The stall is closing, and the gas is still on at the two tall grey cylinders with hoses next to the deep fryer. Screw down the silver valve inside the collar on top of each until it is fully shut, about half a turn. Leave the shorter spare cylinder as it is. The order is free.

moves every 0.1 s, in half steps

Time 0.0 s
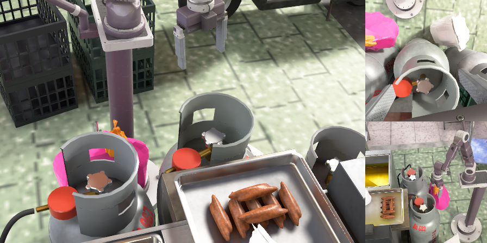C546 R524686487510599498582493557110e472589519

R500500500500500500476
R503504493500506500500
R506508487499516498500
R515520470497532495500
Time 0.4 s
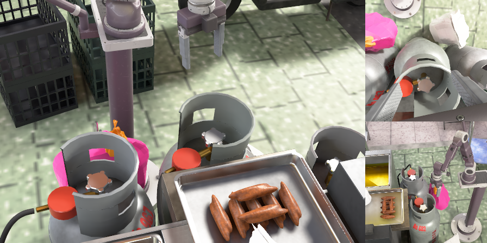C546 R525687486511599497585492552086e472590518

R520532453495552491500
R528546438492570486500
R529556433489580481500
R528562438489580478500
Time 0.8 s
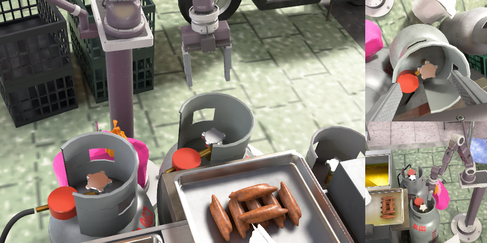C546 R530696474516598486598485509086e478592513

R523562446494574478500
R518552461496560482500
R512536474499542487500
R506520487499524491500
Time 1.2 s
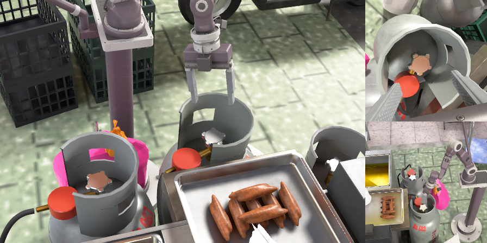C546 R534706467520595478593474473086e488595510

R500508493
hold
R501498497498500501500
hold
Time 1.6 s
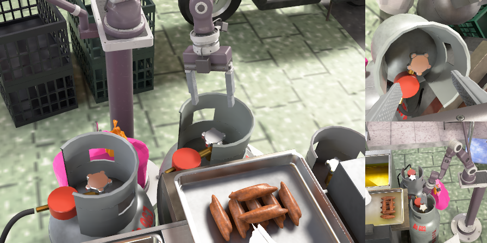C546 R534706466520595477592473471086e489596511

R500500500
hold
R500506500501500502500
R505530497509498506500
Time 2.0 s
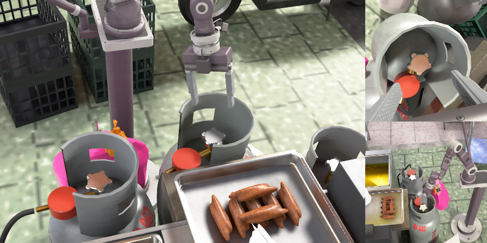C546 R534707466519595477592474471086e490596511

R509558492516498514500
R510584489520496518500
R511600491522496521500
R509606492524496520500
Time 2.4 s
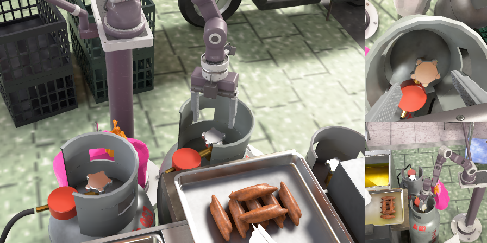C546 R536724464507599491595491471086e496607495

R507598496520498518500
R502580499513498511500
R500558500506500506460
R499534498501500502460
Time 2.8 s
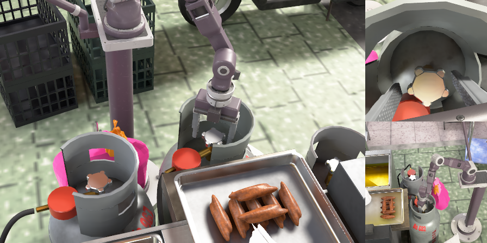C546 R536739464500600500596501471086e502622484

R500516500500500500460
hold
R500500500500500500460
R500500500500500500460
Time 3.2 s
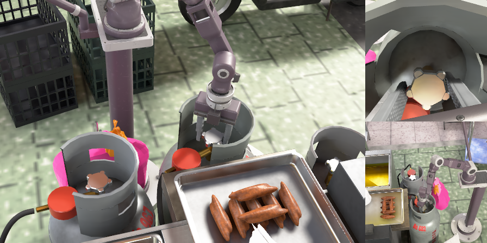C546 R536740464500600500596500471063e503623483

R500500500500498500490
R500500500500498500490
R500500500500498500490
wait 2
R500500500500518500500
R500500500500540500500
R501500502500568500500
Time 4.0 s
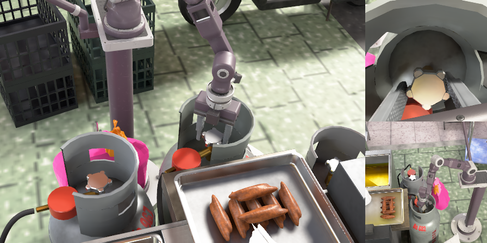C546 R536740464500600500592500461063e504623484

R501500502498590501500
R501500502498608501500
R501500502498616501500
R501500502498620501500
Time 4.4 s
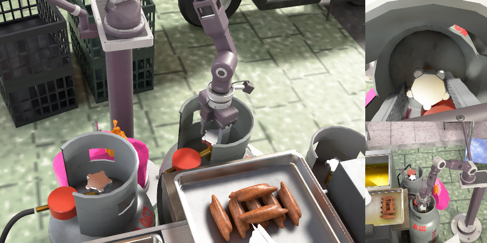C546 R537740464501600500548500412063e509622489

R503498501501624502500
R503498501501624502500
R502500499499624503500
R502500499499622503500
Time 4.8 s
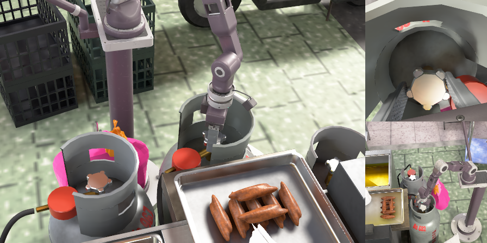C546 R537740464501600500468500405063e515622494

R502500499499622503500
R502500499499620503500
R501500497499614503500
R499500498499604503500
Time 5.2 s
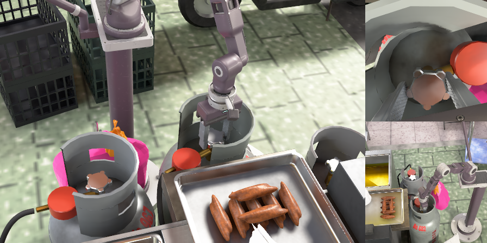C546 R538740464501600500410501456063e521624498

R499500498499596503500
R500500500499582503500
R500500500499568503500
R500500500499554503500
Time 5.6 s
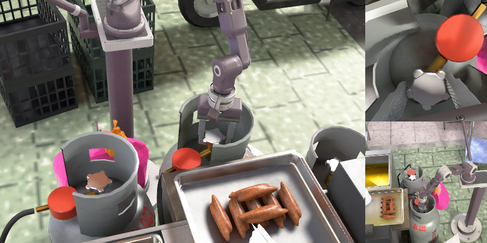C546 R538740463501600500400501506063e524626501

R500498500501544502500
R500498500501532502500
R501498502501522502500
R501498502501514502500
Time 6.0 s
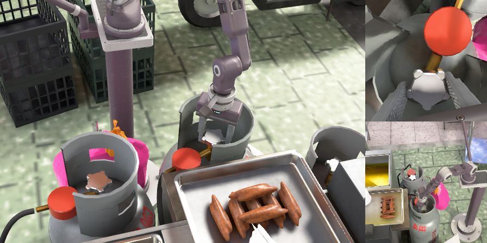C546 R538740463500600500405500532063e526626502

R501498502500514500500
R501498502500512500500
hold
hold
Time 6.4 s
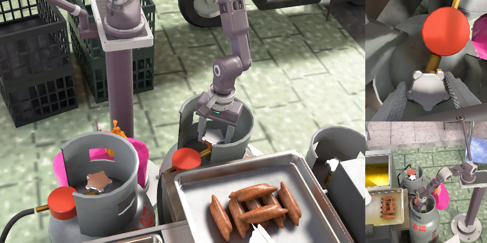C546 R537740463500600500406500535063e526627502

R501500502500504500515
R501500502500500500523
hold
R499502503
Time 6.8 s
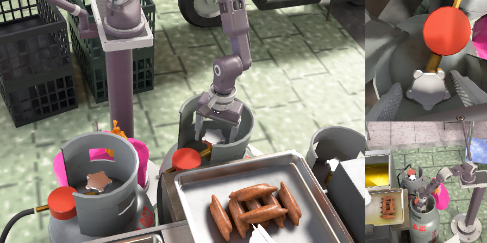C546 R538740463500600499406500534086e526626502

R497502499500502500500
R497498499
R500486500
R498468501
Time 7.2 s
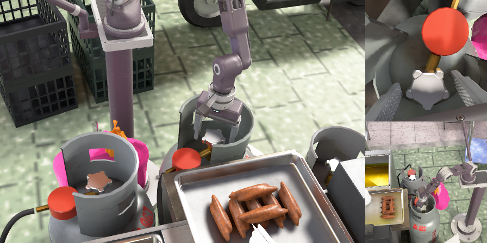C546 R537739463500600499406500535086e526626502

R499436503500496500500
R498408504500490500500
R496384500496474498500
R490376495492458495500
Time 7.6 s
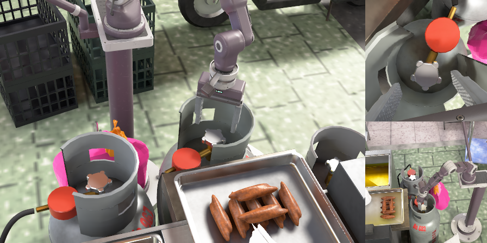C546 R537720463502600498403502524086e520615508

R474380481483446492500
R454392467474442488500
R427418453466442490500
R407444444463442497500
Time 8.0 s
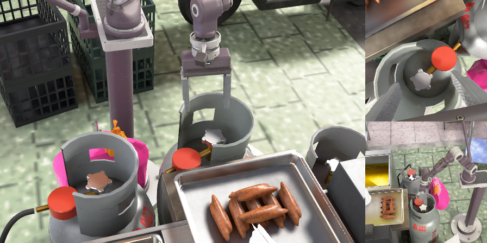C546 R526701456512598482402509485086e503599515

R391470437467442508500
R386488436473444517500
R383502438481444523500
R382510441486444527500
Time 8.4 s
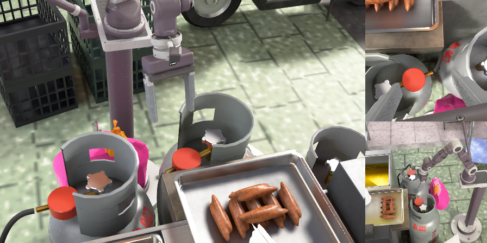C546 R507698446513595471412497452086e490595512

R381518439488444531500
R384522440490446530500
R384528440493446530500
R384530440493446530500
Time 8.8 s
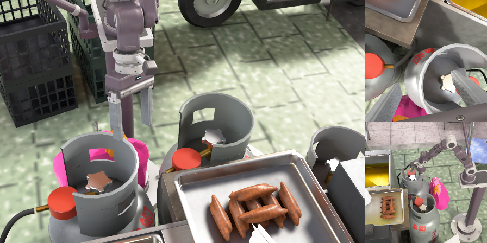C546 R482703433505595468443477421086e479598502

R391534445494448529500
R405534452495454526500
R431530464495466519500
R455522476497478514500
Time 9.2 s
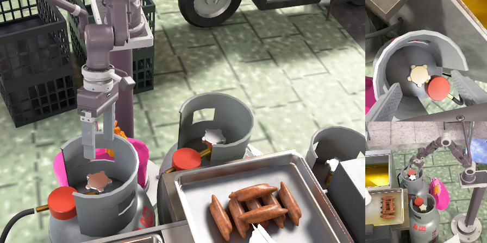C546 R465709424500594466472468410086e470603493

R479512489
hold
hold
hold
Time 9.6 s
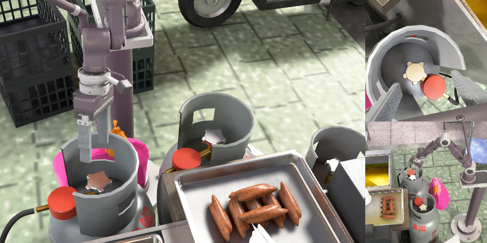C546 R463710424499594466474467409086e469604491

R501526497512500500500
R502554496523498500500
R501582495531498500500
R501594495533498501500e491582424
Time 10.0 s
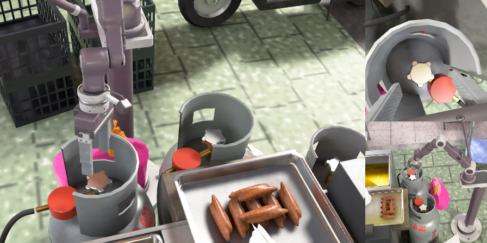C546 R463721423499598480475481405086e467611483

R502602496533498501500e494594424
R503598501531498500500e492596432
R501580502521500499500e492576453
R499558503511500498460e496552470
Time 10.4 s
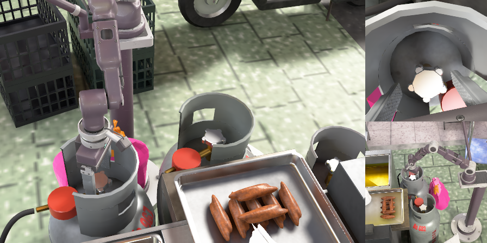C546 R464737423499600498476498403086e466628470

R500536500504500500460
R500516500500500500460
R500506500500500500460
R500500500500500500460
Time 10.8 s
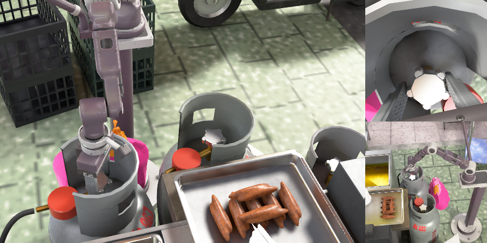C546 R464742423500600500476500403063e466632468

R500500500500500500490
R500500500500500500490
R500500500500500500490
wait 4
R500500500500518500500
R500500500500540500500
R502500499500570500500
R502500499498590501500
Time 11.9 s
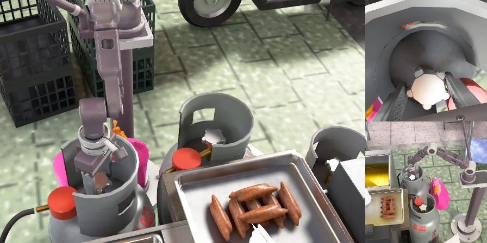C546 R464742423500600500455500411063e467633468

R501500497498608501500
R501500497498618501500
R501500497499624503500
R501500497501624502500
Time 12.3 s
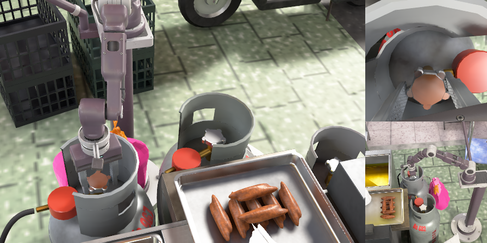C546 R464742422500600500406500465063e473634468

R501500497501626502500
R501500497501626502500
R499500498501624502500
R499500498501624502500
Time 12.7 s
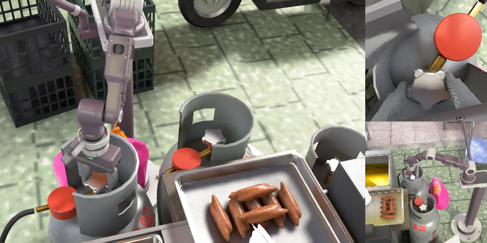C546 R464742422501600500411501545063e479636467

R499500498501622502500
R499500498501618502500
R499500498501606502500
R499500498501596502500
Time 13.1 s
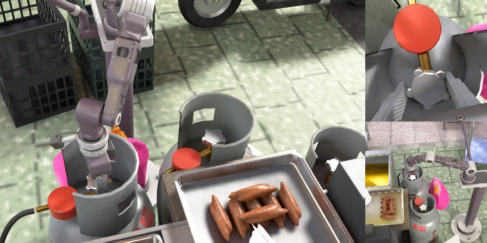C546 R463742421500600500467501594063e484639467

R499500498501582502500
R499500498501570502500
R501500497501556502500
R501500497501544502500
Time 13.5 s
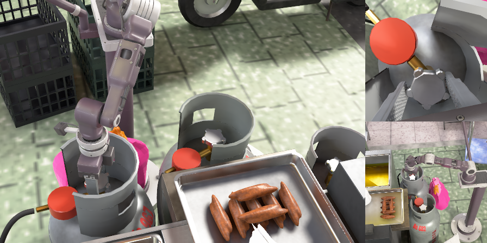C546 R463742421500600500514500599063e487641467

R501500497501532502500
R501500497500522500500
R501500497500516500500
R502500496500516500500
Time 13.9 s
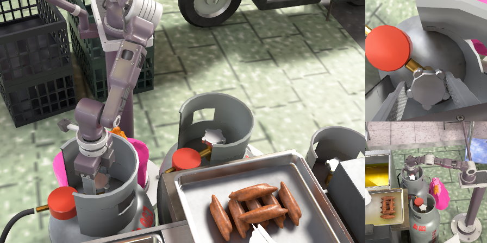C546 R463742422500600500527500596064e487642467

hold
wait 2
R502500496500504500514
R500500500500500500522
hold
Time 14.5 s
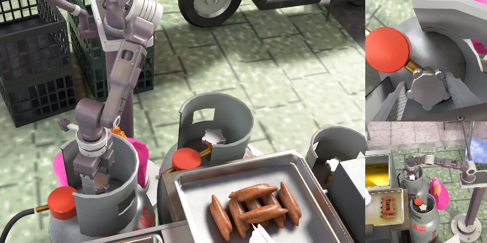C546 R462742422499600500529500596063e487642467

hold
R502500499
hold
hold
